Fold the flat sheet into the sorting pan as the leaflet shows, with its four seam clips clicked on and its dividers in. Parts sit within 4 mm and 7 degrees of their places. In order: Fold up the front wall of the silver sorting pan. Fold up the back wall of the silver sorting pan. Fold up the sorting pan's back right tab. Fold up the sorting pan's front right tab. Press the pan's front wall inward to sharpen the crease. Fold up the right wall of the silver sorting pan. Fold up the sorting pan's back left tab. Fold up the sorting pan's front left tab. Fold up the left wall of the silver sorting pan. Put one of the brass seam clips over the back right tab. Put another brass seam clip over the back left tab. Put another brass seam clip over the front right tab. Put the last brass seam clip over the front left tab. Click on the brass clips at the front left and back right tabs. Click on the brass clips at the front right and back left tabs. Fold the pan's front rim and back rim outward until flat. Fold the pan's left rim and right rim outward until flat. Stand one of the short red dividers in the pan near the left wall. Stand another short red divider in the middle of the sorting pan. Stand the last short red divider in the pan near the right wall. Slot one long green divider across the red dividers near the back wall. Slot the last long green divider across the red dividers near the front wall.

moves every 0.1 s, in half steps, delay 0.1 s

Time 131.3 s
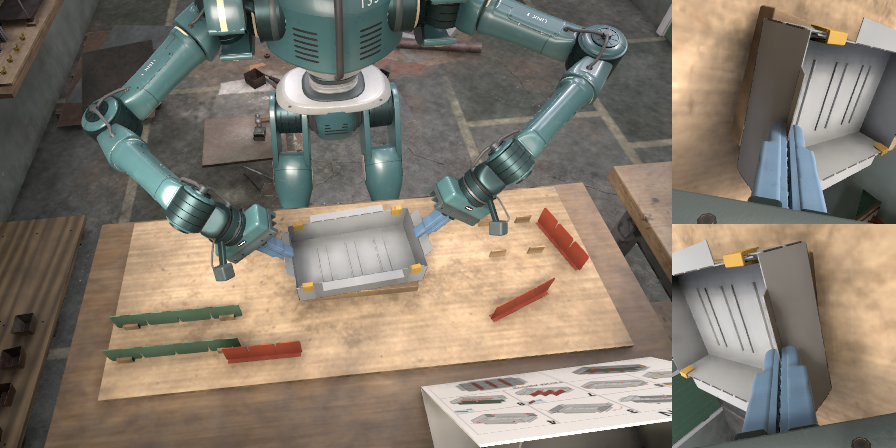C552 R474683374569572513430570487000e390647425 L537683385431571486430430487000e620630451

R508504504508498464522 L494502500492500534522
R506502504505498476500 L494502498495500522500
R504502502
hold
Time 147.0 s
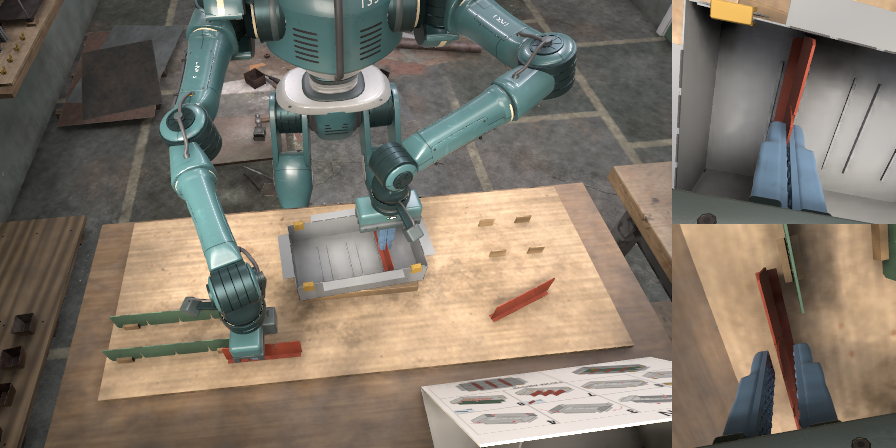C552 R462697332500600500490500600012e436633402 L521689382500600499402500481000e584613418

L500516500
L500512500
hold
hold
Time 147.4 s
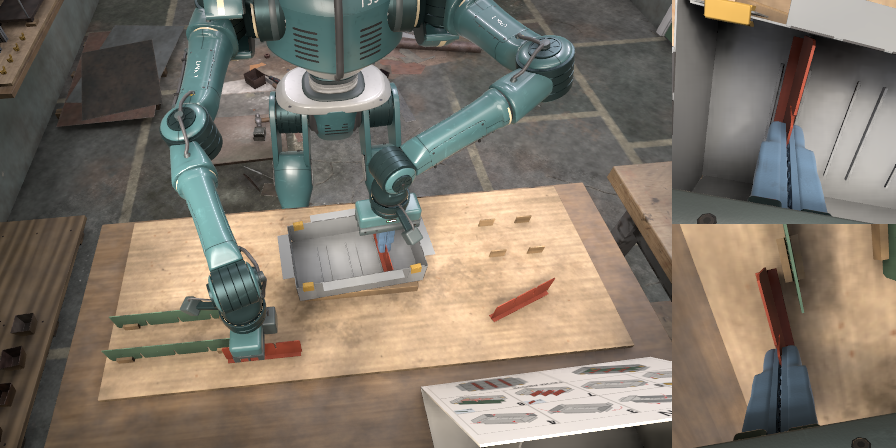C552 R462696332501600500490500600000e436633402 L520690382500600499402500481000e583614418

hold
R500476498 L500508502
R500448498500496500500 L500504500500500500524
R500422500500488500500
R502410504500478500500 L500502500
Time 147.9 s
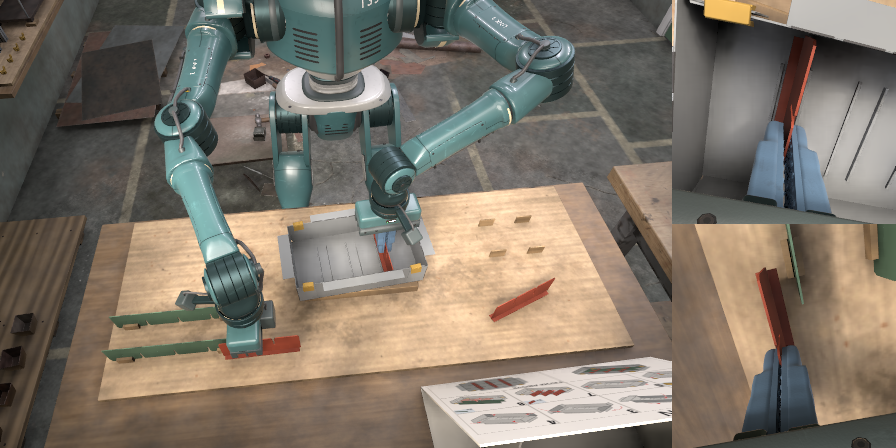C552 R462686332501600500486500599000e434629402 L520691382500600499402500481013e583615418

R509416512500470500500
R519434523500466500500 L500494500
R529458531502464500500 L500474500
R534476538502462500500 L502452500500498500536
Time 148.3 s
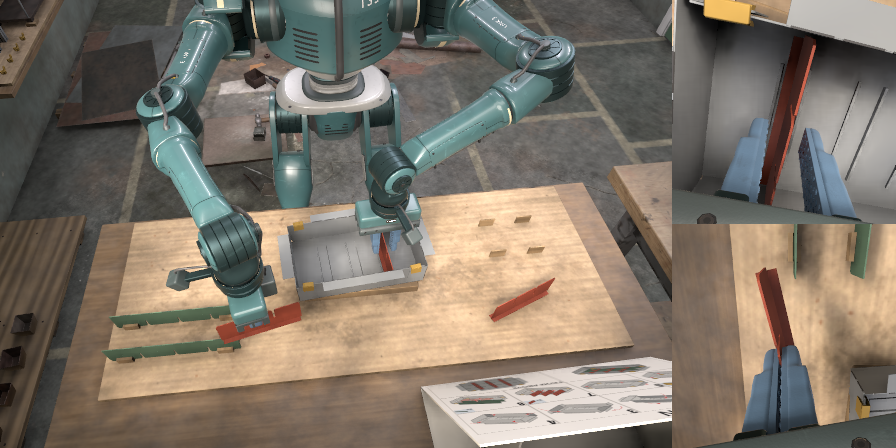C552 R466671336501600500462501592000e429622402 L520689382500600499402500481024e584614418

R538488544500462500500 L514450495500490500500
R538494546500464500500 L529462487502478500500
R542498546502464500500 L537478484502470500500
R542500546502464500500 L543490480500466500500
